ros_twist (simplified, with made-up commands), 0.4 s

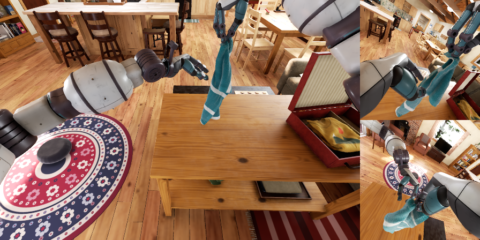R 826 -172 1262, 0 1 -100, 19 98 1, 0, tips 21 49 154, 31 63 155, 7 62 154. L 799 -104 1123, -1 -87 -50, -100 1 0, 23, tips 21 -36 153, 30 -80 155, 6 -80 154. Base. Head 0 45. Camera 196 -1 1449, 71 0 -71, 0 -100 0

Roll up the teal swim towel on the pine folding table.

right_twist: {linear: {x: 0.000, y: 0.000, z: 0.000}, angular: {x: 0.00, y: 0.00, z: 0.00}}
right_gripper: {position: 0.000}
right_thumb: {thumb_x: 0.000, thumb_y: 0.000, thumb_z: 0.000}
right_index: {index_x: 0.000, index_y: 0.000, index_z: 0.000}
right_middle: {middle_x: 0.000, middle_y: 0.000, middle_z: 0.000}
left_twist: {linear: {x: 0.001, y: -0.012, z: -0.002}, angular: {x: 0.00, y: 0.00, z: 0.00}}
left_gripper: {position: 0.022}
left_thumb: {thumb_x: 0.000, thumb_y: 0.000, thumb_z: 0.000}
left_index: {index_x: 0.000, index_y: 0.000, index_z: 0.000}
left_middle: {middle_x: 0.000, middle_y: 0.000, middle_z: 0.000}
cmd_vel: {linear: {x: 0.000, y: 0.000}, angular: {z: 0.000}}
head: {pan: 0.00, tilt: 0.00}
